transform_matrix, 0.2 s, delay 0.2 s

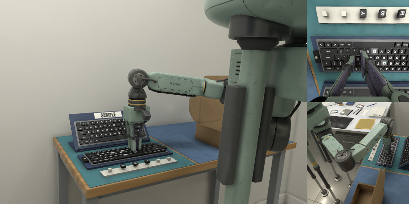R 626 200 27, 0 0 -100, -24 97 0, 15. Camera -260 420 352, 94 -30 -17, -29 -95 5
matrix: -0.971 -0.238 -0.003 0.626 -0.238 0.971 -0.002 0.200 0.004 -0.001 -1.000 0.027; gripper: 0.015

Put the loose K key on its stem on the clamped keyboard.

matrix: -0.971 -0.240 0.000 0.626 -0.240 0.971 -0.002 0.200 0.000 -0.002 -1.000 0.023; gripper: 0.009
